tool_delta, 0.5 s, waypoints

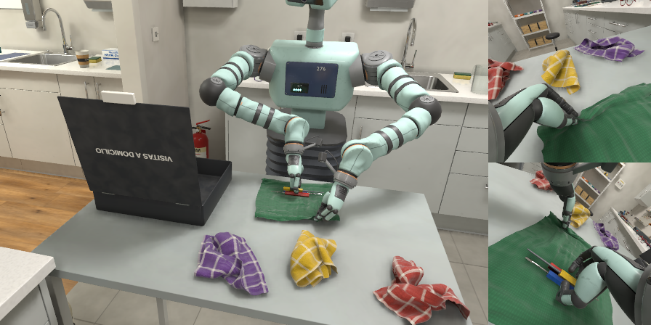R 175 584 1022, 13 99 -4, -28 0 -96, 10, tips 14 23 90, 15 55 92, 6 37 61. L 207 579 865, -49 85 19, 8 -17 98, 0, tips 8 -35 105, 14 -42 105, 5 -38 53. Base. Camera 598, 0 43 90, 100 -1 0

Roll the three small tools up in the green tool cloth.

R501500494500500500499t500500500i500500500m500500501 L500500500t506485494i503514494m500500500 B500500500
